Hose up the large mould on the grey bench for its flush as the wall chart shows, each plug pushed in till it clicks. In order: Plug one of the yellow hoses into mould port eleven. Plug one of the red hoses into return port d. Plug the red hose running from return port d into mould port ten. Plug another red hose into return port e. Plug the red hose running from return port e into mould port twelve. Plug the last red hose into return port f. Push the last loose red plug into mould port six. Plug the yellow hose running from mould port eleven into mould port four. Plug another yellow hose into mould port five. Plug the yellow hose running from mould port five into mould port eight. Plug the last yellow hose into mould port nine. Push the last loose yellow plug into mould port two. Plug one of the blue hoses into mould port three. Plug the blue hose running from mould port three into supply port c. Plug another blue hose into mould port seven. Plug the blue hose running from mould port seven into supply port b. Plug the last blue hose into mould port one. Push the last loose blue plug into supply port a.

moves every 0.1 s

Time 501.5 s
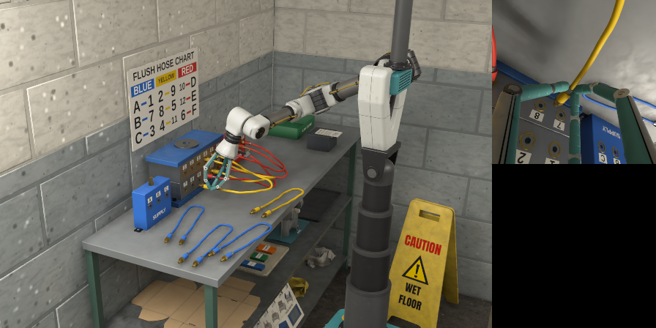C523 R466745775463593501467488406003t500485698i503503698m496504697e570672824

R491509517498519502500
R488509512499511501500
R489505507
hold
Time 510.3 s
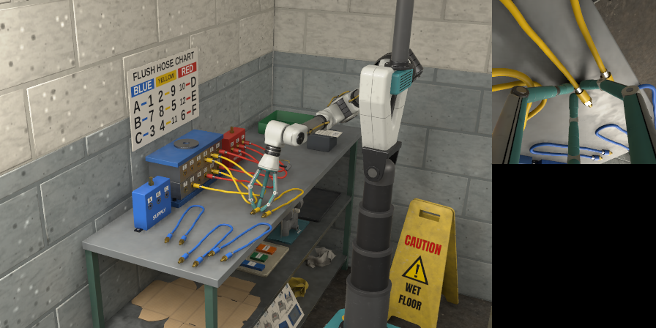C523 R510758760476593473489470405011t500493698i515509700m490505700e599685836

Rt500526488i463478481m536480480
Rt500535482i452471471m546475471
Rm540478474
Rt500533483i455471472
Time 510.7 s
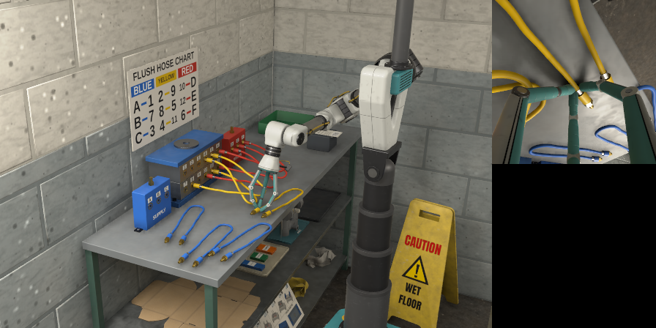C523 R511759760476593473489469405002t500496697i511509698m496501697e599685836

R500502498
hold
hold
hold
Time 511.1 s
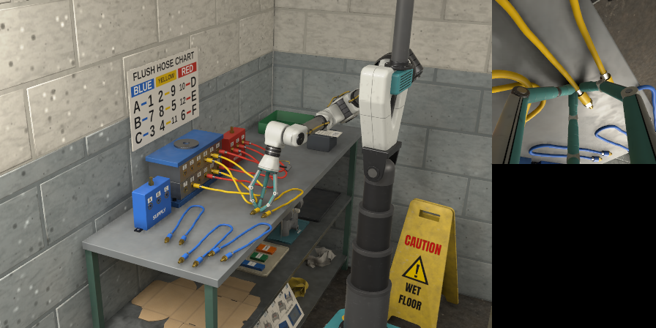C523 R511759760476593473489469405003t500496697i511509698m496501697e599685836

hold
hold
hold
R500489498
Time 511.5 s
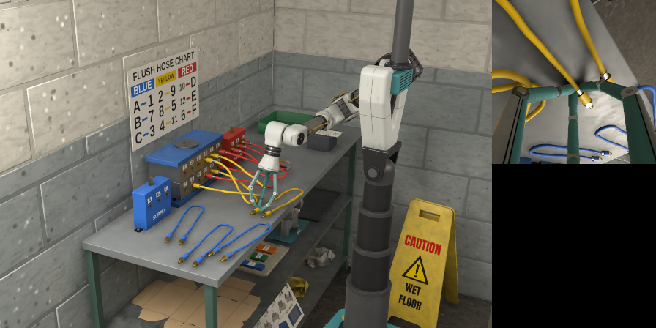C523 R511759760476593473489469405003t500496697i511509698m496501697e599685836

R500475498
R500455498t500530485i459473475m537481477
R500442500t500523490i467478483m528485485
R496433503501502500500t500522490i468479483m528486485
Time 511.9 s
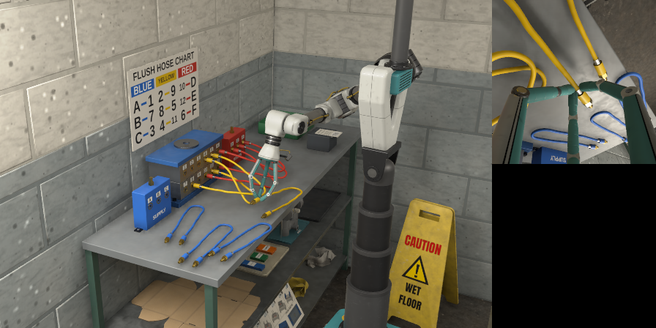C523 R511748760476593473489469405003t500496697i511509698m496501697e597681838

R489432508501505499500
R473440519502511497500
R457453530503519495500t500525489i465478481m530484483
R447468537505528494500t500528486i461475477m534482479e466474493
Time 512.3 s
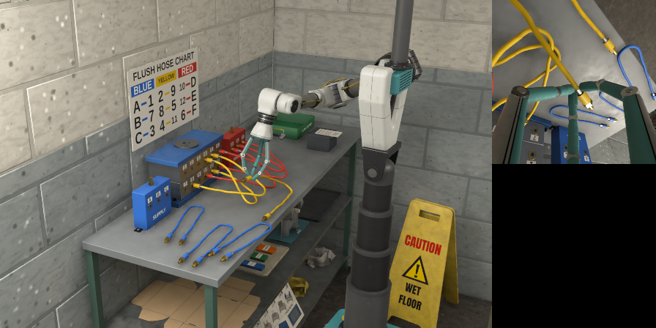C523 R501728767476595478474472407003t500496697i512509699m496501697e590672841

R445479538506535494500t500531484i457473474m538480476
R450487535507539496500t500533483i455472472m540479474
R457491530507542498500
R463493525507543500500
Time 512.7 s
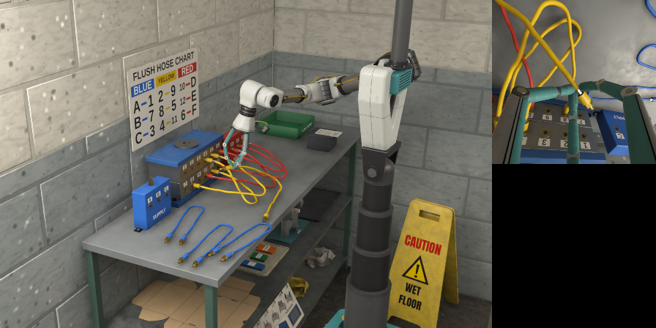C523 R485724780475597495436480425003t500496697i511509698m496501696e579667836

R467496522507543502500
R469502520508543504500
R471511518508542506500
R477528514507538507500
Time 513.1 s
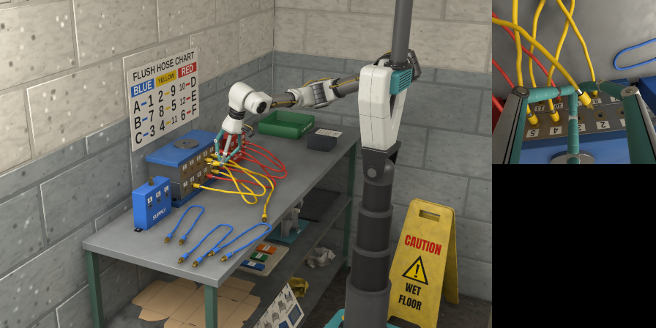C523 R475725789474595515410482461003t500496697i511509698m496501696e571668827

R483543510505532507500
R490555505504524506500e498525477
R494557502503516505500
R492545503502510503500
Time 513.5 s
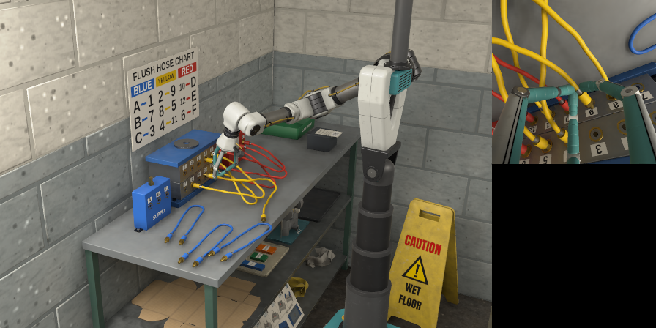C523 R471742792474593526404478485002t500496697i511509698m496501697e569676819

R490530504501505502500
R490515504t500526487i463476479m533483481
Rt500526488i463477480m532483482
Rt500529486i459474476m536481478
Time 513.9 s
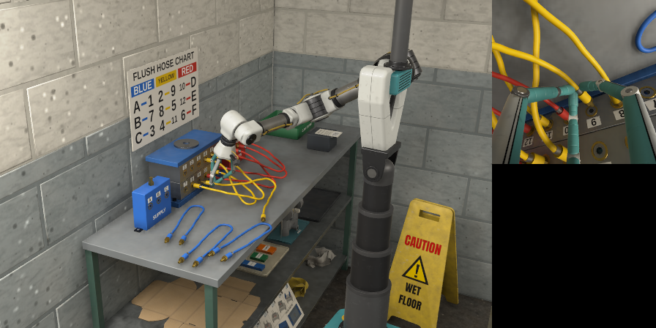C523 R469748793474593527403477488003t500496697i512509699m496501697e568678816

Rt500528486i460475477m535481479
Rt500522490i467479483m528485485
hold
hold
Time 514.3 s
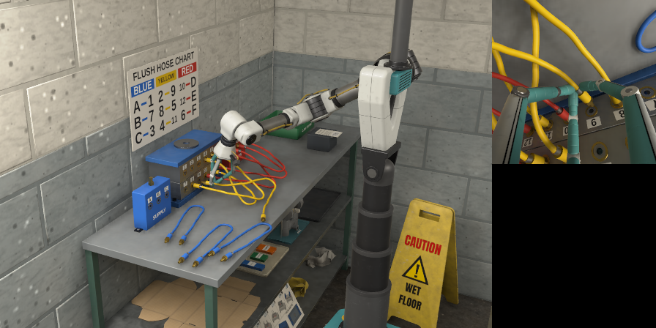C523 R469748793474593527404477488003t500496697i512509699m496501697e568678816

R499498501
R498497503
R497496505
R497495506
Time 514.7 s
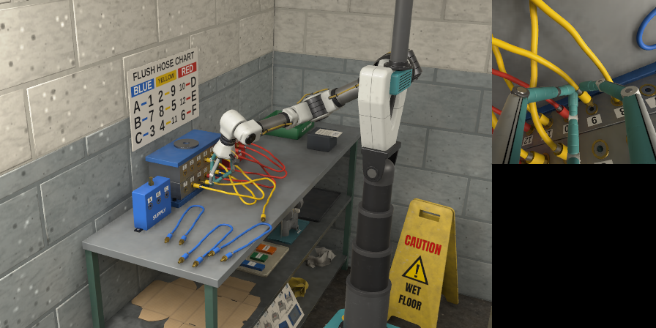C523 R468747794474593527404477488003t500496697i512509699m496501697e568678816

R497497505
R496499504
R496501503
R496501502
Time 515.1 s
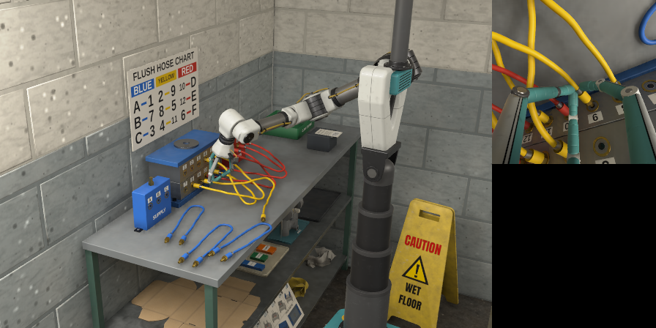C523 R467747796474593527404477488003t500496697i512509699m496501697e568677816

R496501502
R496501502
R495500501501502501500
R494500499501503502500t500524489i465478481m530484483
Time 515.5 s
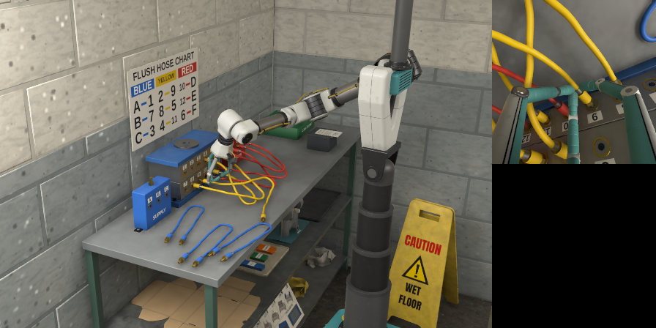C523 R466748797474593527403476489003t500495697i512508699m496501697e567677815

R494499498501505502500t500528486i460476477m534482479
R493499498501505502500t500532484i456474474m538480476
R494499499501504502500t500534483i454473472m540479474
hold
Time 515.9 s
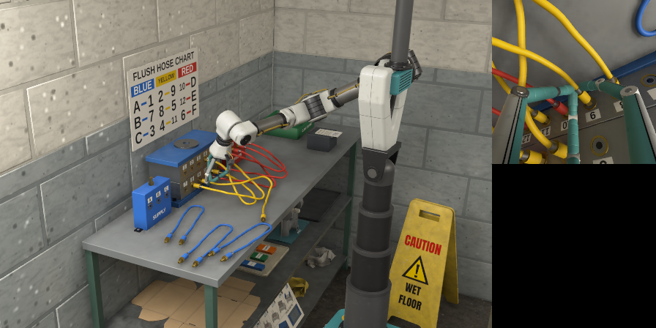C523 R464748796474592529403475493003t500495697i512508699m496500696e566677813

hold
hold
hold
hold
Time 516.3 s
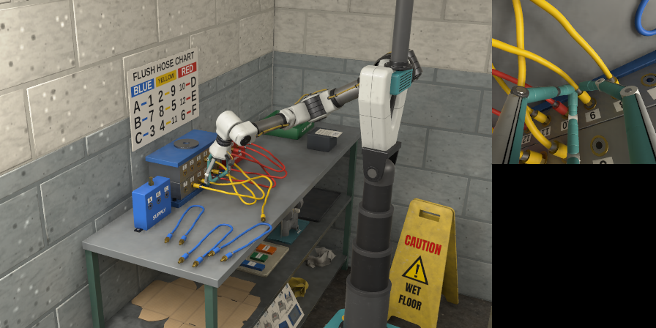C523 R464748796474592530404475493003t500495697i512508699m496500696e566677813

hold
hold
R497498500
R496498500
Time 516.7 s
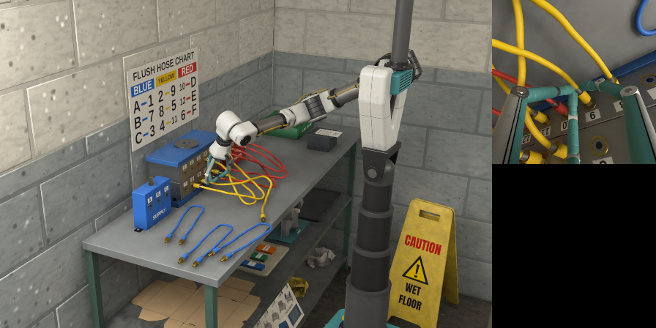C523 R464748796474592530404475493003t500495697i512508699m496500696e566677813

R493497501
R491497502
R489496503
R488496504
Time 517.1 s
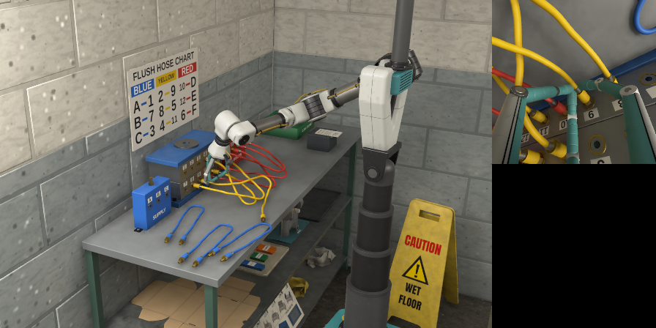C523 R463748796474592529403475493004t500493697i512506699m497498696e565677812

R487496505t500535482
R486496505m539482475
hold
R489497504
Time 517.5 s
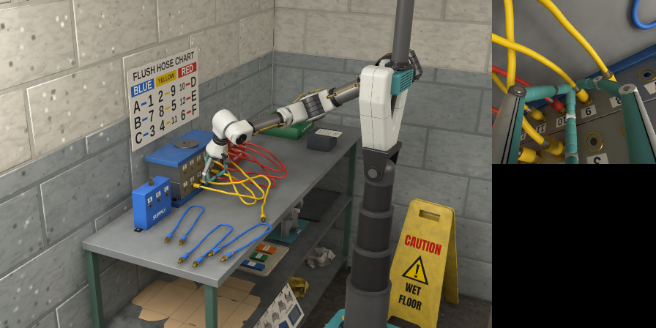C523 R461747797475592529403476493006t500491698i513503698m497495695e564676811

hold
hold
Rm538485476
hold
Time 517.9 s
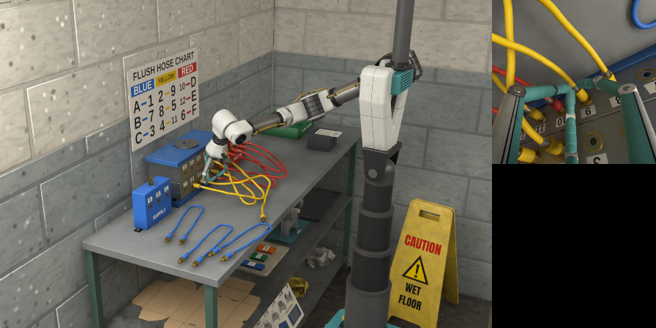C523 R461747797475592529403476493007t500490698i513502698m497495695e564676811

R494497502t500538482i454479473m537485477
R497498500t500524489i467486483m523492487
R501499498t500497498i494502496m495509500
R503499497t500477502i515514501m474520505
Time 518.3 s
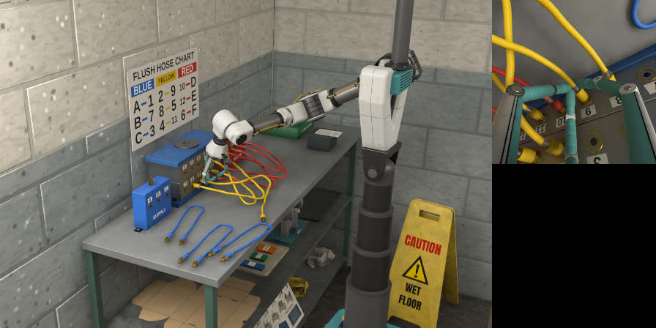C523 R461747797474592530403475493009t500488697i514504697m495496694e564676811

R504499497t500473502i518516501m473522505
R505496496t500475503i521516503m472523506
R506493496t500493501i509506501m490508501
R507482496501498499500t500501500i501500500e501493509
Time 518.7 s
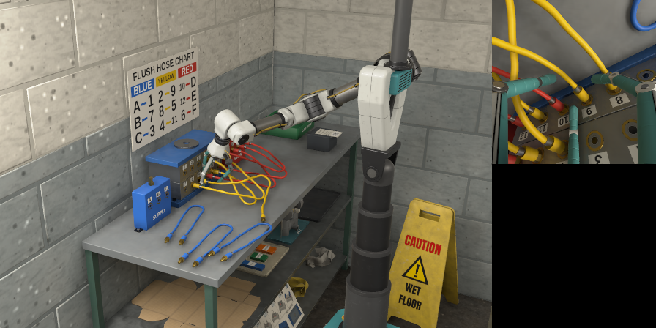C523 R463746796473592530404474493062t500462700i533520700m468518700e565677812

R507471495501495498500e499486512
R506457496501487495500m501500500
R505448497501478491500
R507449495501470488500m501499500
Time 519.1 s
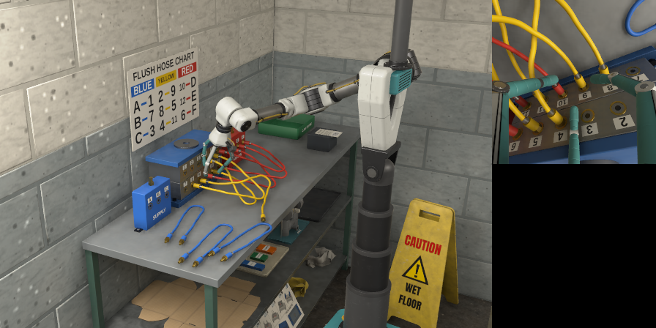C523 R464733795474593527405480478059t500465699i531518699m468518700e565671817

R510457490502465487500
R515469486502462487500
R519479482501461487500
R523488479500461488500
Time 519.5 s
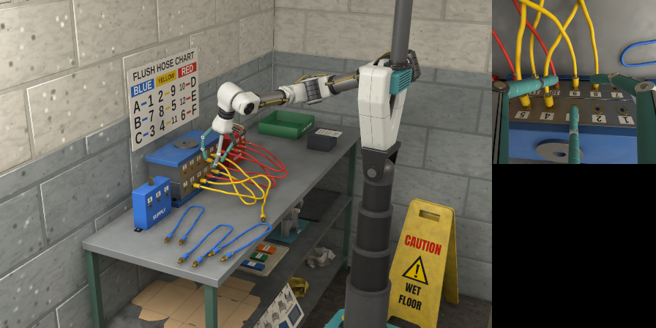C523 R469724791478596518420493440059t500465699i531518699m469518700e564663823

R525494478500460488500
R526497476500460490500e504488513
R527500475499459491500
R527501475499459492500
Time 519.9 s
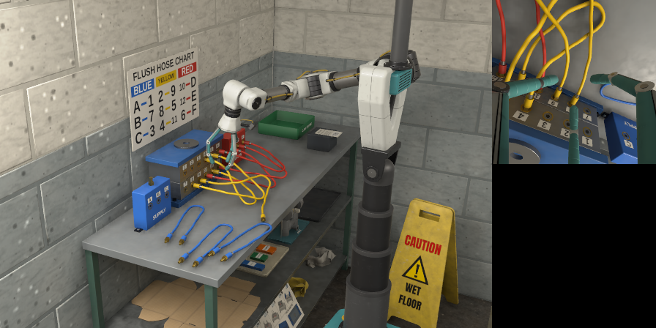C523 R478723783483598509454500411059t500465699i531518699m469518700e566659827

R527502475498459492500
R527502475498459493500
R527502475497459494500
R528502475496459496500
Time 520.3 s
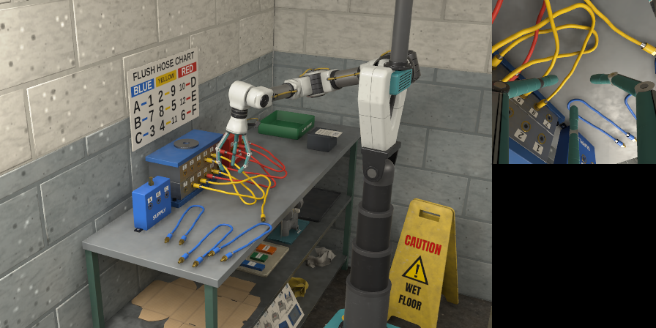C523 R486724774488599500498500400059t500465699i531518699m469518700e568658830

R528502475496459497500
R528502475495459498500
R527502475495459498500
R527502475495459499500
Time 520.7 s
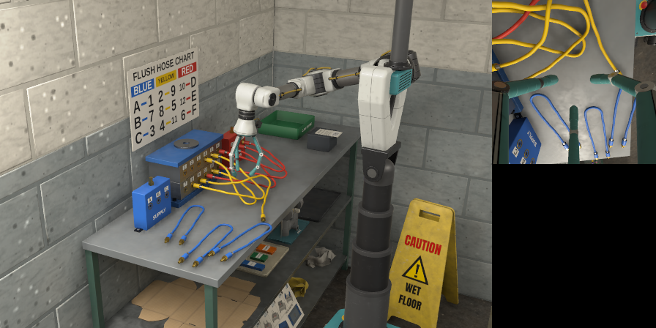C523 R495725766492599490542494410059t500465699i531518699m469518700e570658833

R527503475494459500500
R527503475494459501500
R527503474493459503500
R527504475493460504500
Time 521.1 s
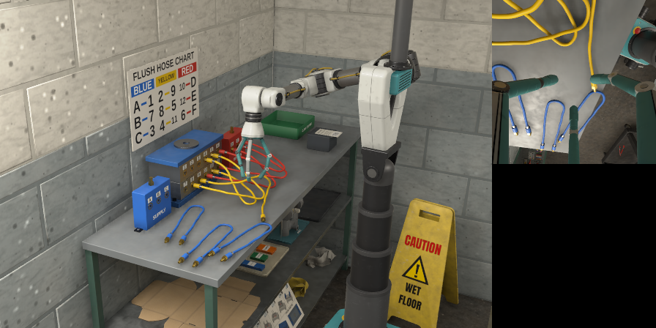C523 R504726758497598481578491438059t500465699i531518699m469518700e572658834

R527506476492460504500
R526510477492460505500
R524515478491460506500
R520526481491462507500
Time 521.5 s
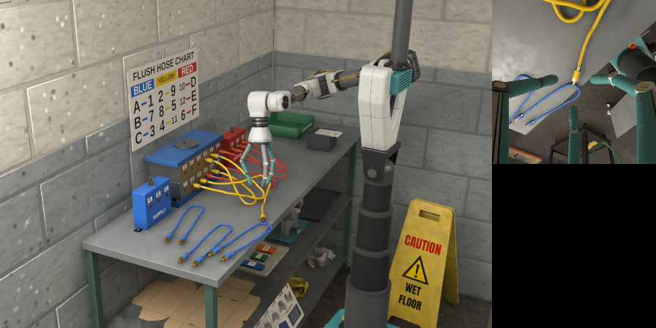C523 R513730750502596472597492479059t500465699i531518699m469518700e575661836

R515536486491466507500
R508540492493473506500
R504537496495480504500
R501525498497488503500
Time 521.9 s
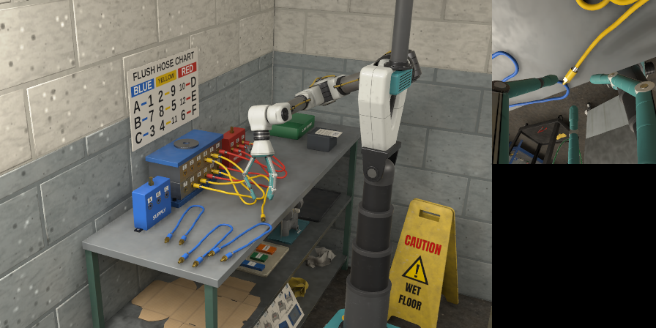C523 R515741747505594466600497507059t500465699i531518699m469518700e578667835

hold
R501505499
hold
hold
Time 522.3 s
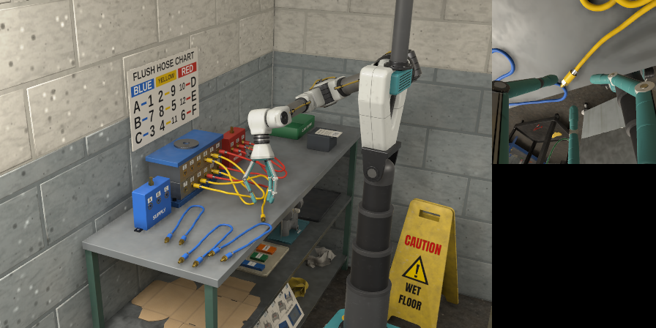C523 R516744747505594465599499512059t500465699i531518699m469518700e579669834

hold
R501504498500503500500t500503500i498499500m503499500
R501510497499506500500t500505500i496498500m505497500e505504501
R501517496498508499500t500505500
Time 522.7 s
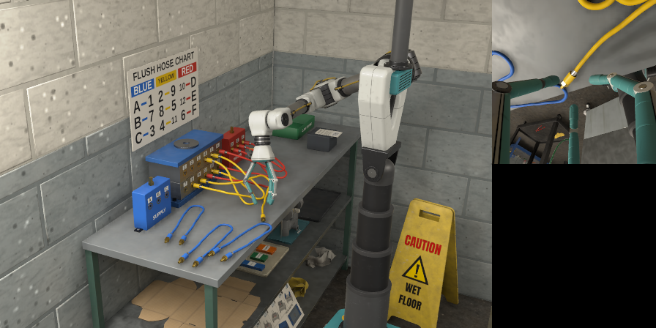C523 R516746747504593464600499508052t500468699i529517699m472516700e579669835

R501523496498508500500t500505500i496498500m505497500
R500525496498507500500t500505500i496498500m505497500
R500524497t500505500i496498500m505497500
R499520498t500505500i496498500m505497500
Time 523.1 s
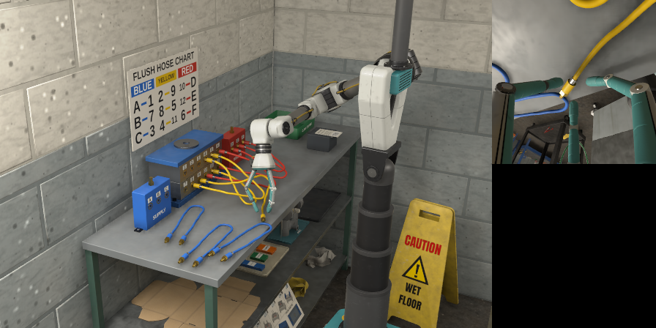C523 R516754746502593462600498501040t500474699i524514699m478512700e582673834

R499515498500501500500t500505500i496498500m505497500
R499511498t500505500i496498500m505497500
R499508498t500505500i496498500m505497500
R500506499t500505500i497498501m505497500
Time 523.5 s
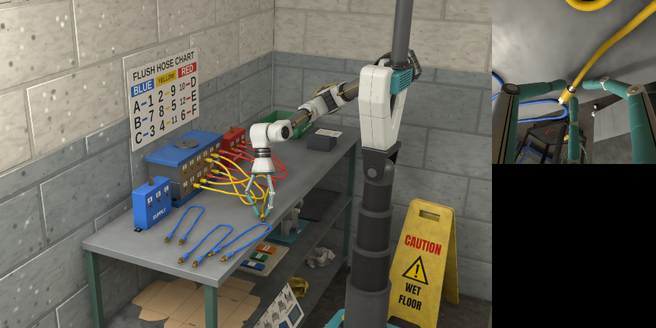C523 R515757746502593462600498501026t500481699i517512698m484509700e582675832

R500506498t500505500i499497501m505497500
R500506498t500505500i500497502m505497500
Rt500505500i500497502m501500500
Rt500499500i501498502
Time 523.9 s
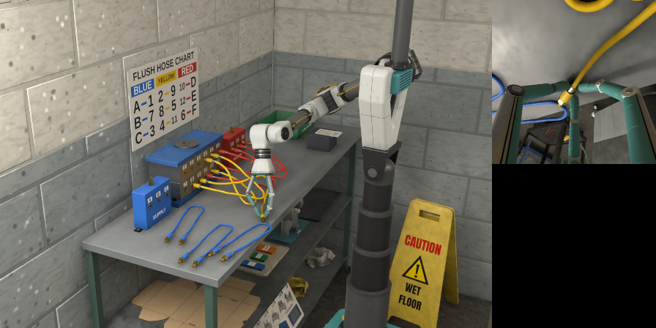C523 R515758746502593462600498501016t500486700i510508698m487509700e582676832

R500504498i501498502
Ri501498502
Rt500499500i501498502
Ri501498502
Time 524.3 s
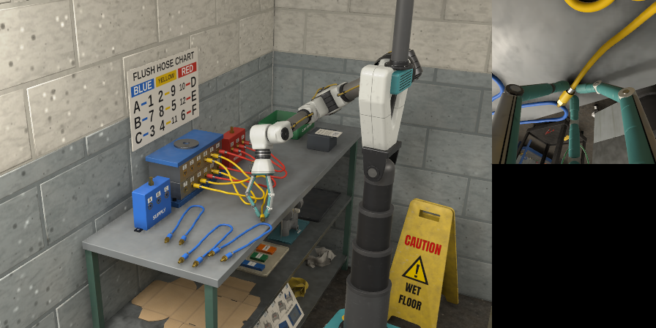C523 R515758746502592462600498501014t500485699i507506698m486509700e582676832

Rt500506498i497496499m509494496
Rt500520492i480486490m527483487
Rt500534485i465477478m542475476
Rt500537482i461475473m542473472
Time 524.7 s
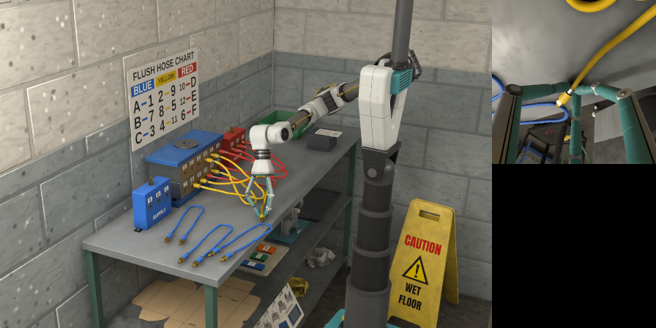C523 R514759746502592462600499501004t500487697i503505697m497506696e582676832

Ri462475474m538474475
hold
hold
R502489499501503499500
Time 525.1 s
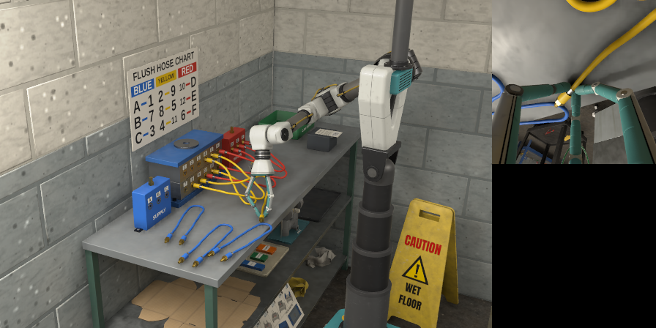C523 R515759745502592462600499500004t500488697i503505697m497506696e582676832

R502476499502507498500
R501458499503511498500t500532485i465477477m534477478
R500446499504515497500t500525490i474482485m525482485
R497439501505521497500m525482486
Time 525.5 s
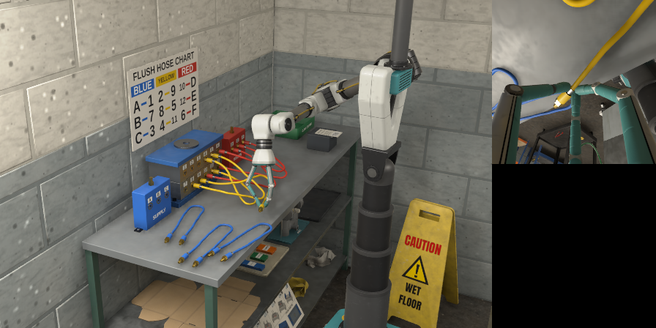C523 R515746746499594465599496488004t500488697i503505697m497505696e581672834

R491439504505527496500
R483447509505532496500
R476457514505536496500t500527489i472480483m527481484
R470470518505538496500t500525491i474482485m525482486
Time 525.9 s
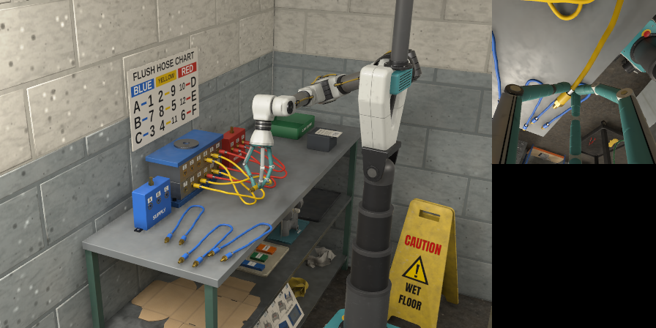C523 R508730750492596472588494454004t500488697i504505697m497505696e579666836

R465480521505540497500
R463487522504541498500t500525490
R462490523503541499500
R462492523502541500500
